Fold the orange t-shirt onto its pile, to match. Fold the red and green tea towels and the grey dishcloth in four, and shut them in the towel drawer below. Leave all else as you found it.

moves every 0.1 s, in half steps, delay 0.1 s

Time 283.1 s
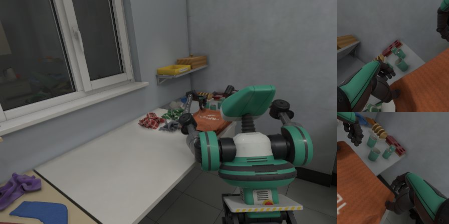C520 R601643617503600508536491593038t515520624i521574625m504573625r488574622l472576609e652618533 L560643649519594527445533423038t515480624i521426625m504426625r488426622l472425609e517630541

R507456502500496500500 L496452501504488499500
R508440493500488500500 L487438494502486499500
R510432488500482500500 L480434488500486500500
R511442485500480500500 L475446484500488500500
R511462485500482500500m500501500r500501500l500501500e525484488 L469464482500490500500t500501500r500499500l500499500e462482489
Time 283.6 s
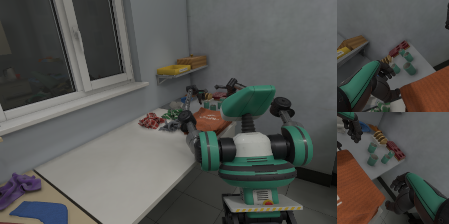C520 R603629616502600508526491596038t515520624i521574625m504573625r488574622l472576609e654613532 L556629648517594530454534418038t515479624i521427625m504426625r488426622l472425609e515624540

R509480486500482500500 L466482483498490501500e459492488
R509488484500484500500t500499500i500501500 L463488482498492501500i500499500m500499500l500499500
R508492482498484501500 L462492480496492500500
R509492479498484501500 L459492477494492500500t500501500l500499500
R507492478498484501500 L456490474494492502500
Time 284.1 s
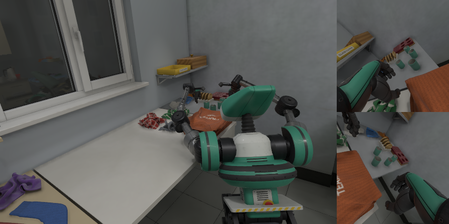C520 R605626611501600508511492599040t515519624i521574625m504574625r488575622l472576609e661613530 L546626643514595529461532414040t515480624i521426625m504426625r488425622l472423609e505623536

R506492476498486501500m500501500r500501500l500501500 L452492471494492502500r500499500
R503494475497486499500 L450492470494494502500
R503494473496486500500t500499500i500501500 L446494471493494503500t500501500i500499500m500499500l500499500
R504496473496486500500 L443494468491494504500
R504496471496486501500r500501500l500501500 L440496467491494504500r500499500
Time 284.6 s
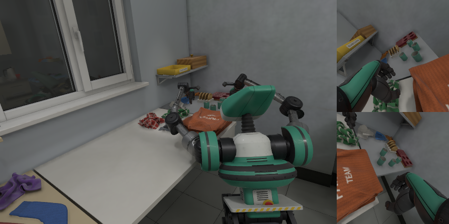C520 R606625605501600506498494600041t515519624i521575625m504575625r488575622l472577609e667614528 L533625635510597524466526410042t515481624i521425625m504425625r488425622l472422609e495624532

R503496469496486501500 L437496464489496504500e465490475
R501496470496486501500t500499500m500501500e522500490 L434496461489496504500t500501500l500499500e465490475
R502496467496486500500 L431494460487496505500
R500494466496486500500i500501500l500501500 L428494459487496505500i500499500m500499500
R500498468496488500500 L432496462489498504500
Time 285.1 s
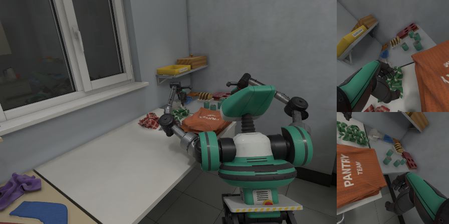C520 R607624597500600503486497599043t515518624i521576625m504576625r488576622l472578609e673614525 L515624625506599515468516406043t514482624i521424625m504424625r488424622l472421609e486622526

R500500472496490500500 L440500465489500504500
R502500478496494500500 L453500473491500504500
R501500485 L467498481493500503500
R501498491498498501500 L481498490
L494498496
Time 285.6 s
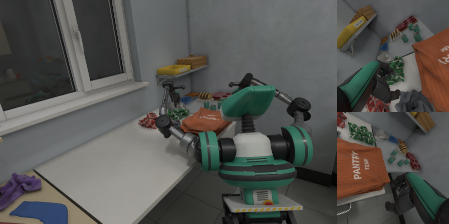C520 R607624592500600500480500598043t515518624i521576625m504576625r488576622l472579609e675615524 L504624619503600508468509406044t514482624i521424625m504424625r488424622l472421609e482622523

hold
hold
hold
R493498494500504500500t500499500m500501500r500501500 L500502500500504500500r500499500
R489500487500510500500t500498500i500502500m500502500r500502500l500502500 L503506501498508501500t501501500i500499500m500499500l500499500
R481502477502518499500r500502500 L503514503496512501500r500499500
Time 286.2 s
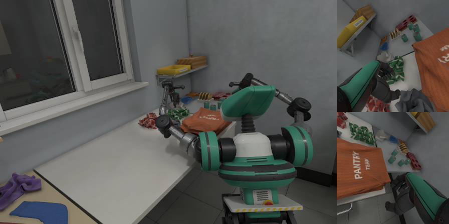C520 R606624591500600500482500598044t515518624i521576625m504577625r488577622l472579609e675615524 L504624619503600508467509406044t514482624i521424625m504424625r488423622l472421609e483622523

R476504471502524499500t500497500i500503500m500502500r500503500l500503500 L505518502496514501500t500502500i500499500m500499500r500498500l500498500
R469508463500528500500m500502500 L505524502494518502500
R465514460499532498500t500497500i500502500m500502500r500502500l501502500 L505526502494520502500t500502500i500498500m500499500
R465518458499534498500i500502500m500502500r500502500l501502500 L508528503494520502500
R463522459500532500500t500498500i500502500m500502500r500502500e471484507 L507530502497518503500t500502500m500498500r500499500l500499500
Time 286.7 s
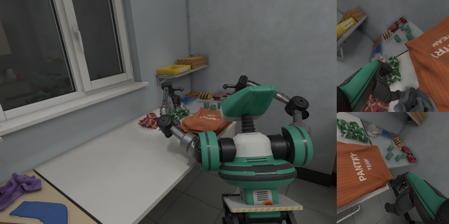C520 R599626583500600501506499600051t515514624i521580625m504580625r488580622l472583609e670612526 L506630620502600503453504412047t515484624i522422625m504422626r488421622l472419609e486624526

R463526459500530500500t500498500i500502500m500503500r500503500l500502500e473478502 L507532502497516503500
R465528458498530501500t500498500i500502500e469466497 L506532500496512501500i499499500m500498500r500498500l500498500
R465530458497530499500t500497500i500503500m500503500r500503500l500502500e467470498 L506534500496510501500t500501500
R465530460500528500500e464468497 L506534500498510501500i500499500
R466536462500528500500l500502500e461476500 L506536500500508500500
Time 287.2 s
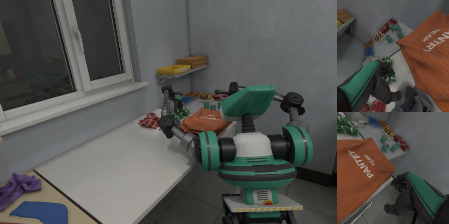C520 R590634572500600500533500594058t515511624i521583625m504583625r488584622l473586609e662605525 L507639620500600500442500418051t515486624i521421625m504420626r488420622l472417609e486627527

R466538462500528500500l500501500e460482502 L506536498500506500500
R465550460497526499500e456486504 L506538498500504500500
R466556462499524498500e456488504 L506540498500504500500
R469556465500522500500e460498507 L507538497
R475554469500520500500e464510512 L505534496500502500500
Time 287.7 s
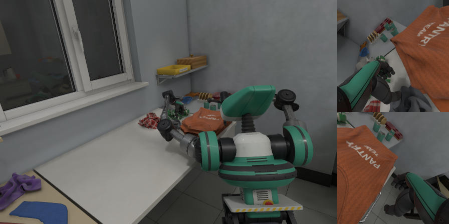C520 R581646562500600500554499584059t515510624i521584625m504584625r488585622l473587609e651601526 L509649620500600500439500421052t515486624i521420625m504420626r488419622l472417609e483632525

R481544477498514501500e472512511 L505526496
R487530483500510500500 L504516499
R494514490
hold
hold
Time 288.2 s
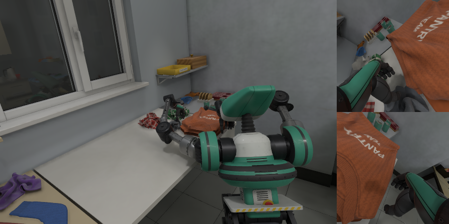C520 R578655558500600501562499578059t515510624i521584625m504584625r488585622l473587609e647603528 L510654619500600500438500421052t515486624i521420625m504420626r488419622l472417609e482634525

hold
R498498501 L501500497
R495498504 L507498495
R493498505 L510498492
R492498507 L510498492
R492498507 L508500493
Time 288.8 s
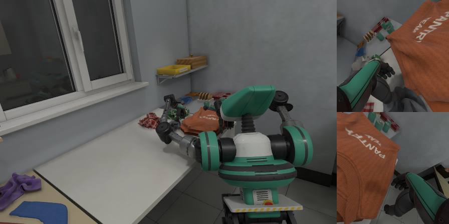C520 R577655558500600500562500578059t515510624i521584625m504584625r488585622l473587609e646603528 L511654618500600500438500421052t515486624i521420625m504420626r488419622l472417609e481635524

R491500505 L510500494
R493500505 L510498494
R493498505 L510498492
R493498505 L510498492
R491498505 L512500491e493494494
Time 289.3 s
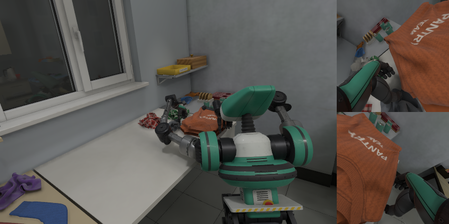C520 R575655560500600500562500578059t515510624i521584625m504584625r488585622l473587609e643604528 L513654617500600500438500421052t515486624i521420625m504420626r488419622l472417609e480635523

R491498505 L510500494
R491498505 L510498492
R491498505 L510498492
R492500507 L510498492
R494500507 L510500494
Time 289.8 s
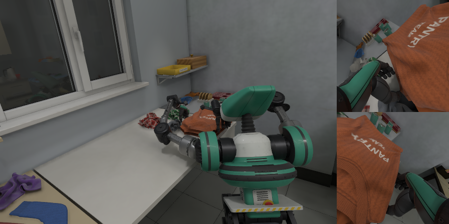C520 R572654562500600500562500578059t515510624i521584625m504584625r488585622l473587609e641604529 L516654615500600500438500421052t515486624i521420625m504420626r488419622l472417609e479634522

R493498505 L510500494
R491498505 L510500492
L506498493
hold
R498500501
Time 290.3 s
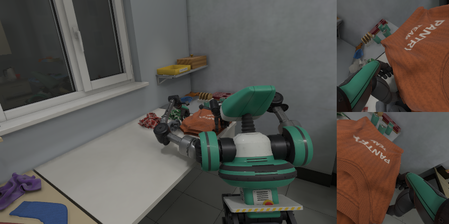C520 R571654563500600500562500578059t515510624i520584625m504584625r488585622l473587609e640604529 L518654613500600500438500421052t515486624i521420625m504420626r488419622l472417609e478635521

hold
L502500499
hold
Ri502501500
Li501500501
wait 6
Ri502500501 Li501499499
hold
hold
Ri501500500 Li501500500
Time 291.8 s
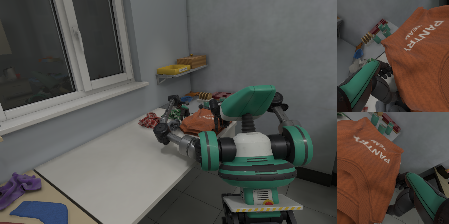C520 R571654563500600501562500578059t515510624i522584626m504584625r488585622l473587609e639604529 L518654614500600500438500421052t515486624i521419625m504420626r488419622l472417609e478635521

hold
R505498496 L496496501
R513496489 L488494509
R523492482i500500499 L480486514
R529486480i499500499 L473478515
R532474488498494501500i499500500 L472464511500498500500i499500500
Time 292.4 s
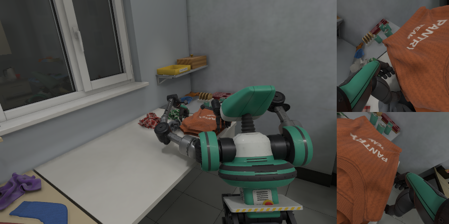C520 R575653560500600501562500578059t515510624i522584625m504584625r488585622l473587609e644604528 L515651616500600500438500422052t515486624i522420625m504420626r488419622l472417609e480634523

R532458500498486501500e542482486 L474452506500494500500
R535446512500476500500e549480481 L479444502502488499500
R538436520500468500500e556482478 L480440497502482499500
R541440523500466500500 L480446493500480500500
R542444527500468500500 L479450489501480502500
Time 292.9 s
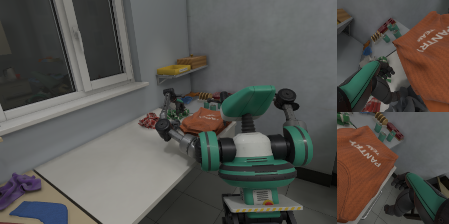C520 R584639563500600500544500590059t515510624i521584626m504584625r488585622l473587609e657600524 L509638616501600500447501415052t515486624i521419625m504420626r488419622l472417609e482628523

R544454526500468500500 L474456482501478502500
R547458527500468500500 L467460476500476500500
R548462529500468500500 L463462471500474500500
R551464532500468500500 L458466469500472500500
R551468532501470502500 L457470465498472501500
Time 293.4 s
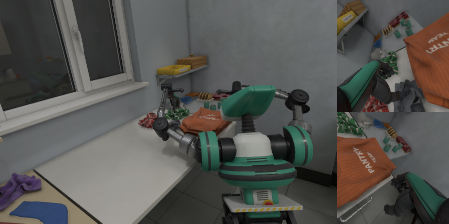C520 R596629571500600500516500599059t515510624i521584626m504584625r488585622l473587609e671603520 L500628610500600501467501405052t515486624i521419625m504420626r488419622l472417609e477625518

R548472531503472501500 L457476467498474501500
R540480525502476499500 L465480471500478500500
R529486519500484500500e520506490 L474486476500482500500
R518492512500490500500e513500491 L483492485500488500500
L491496493
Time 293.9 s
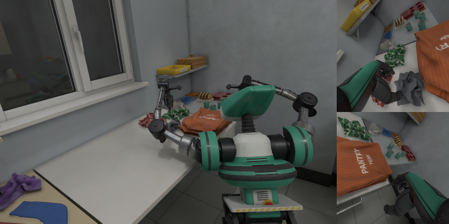C520 R605624577500600500498500600059t515510624i521584626m504584625r488585622l473587609e679606517 L492624603500600500485500401052t515486624i521419625m504420626r488419622l472417609e473624513

hold
hold
hold
B501499502
B503496509
B507491519
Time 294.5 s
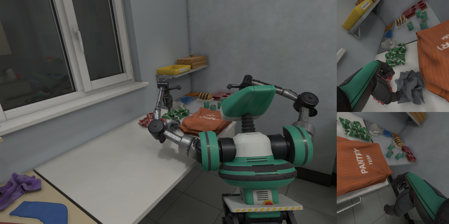C520 R605624578500600500497500600059t515510624i521584626m504584625r488585622l473587609e679605518 L491624603500600500486500401052t515486624i521419625m504420626r488419622l472417609e472624512

B511486529
B515482539
B519478549
L500500500 B522474558
B525470565
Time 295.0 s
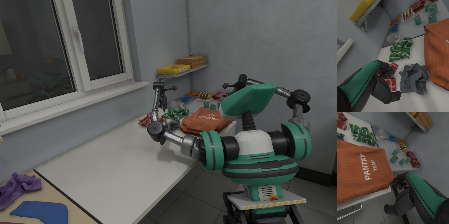C520 R594624586500600500484500599059t515510624i521584626m504584625r488585622l473587609e674605540 L478624596500600500499500400052t515486624i521419625m504420626r488419622l472417609e471624502

B528467572
B530465577
B532464581
B533463583
B534463585
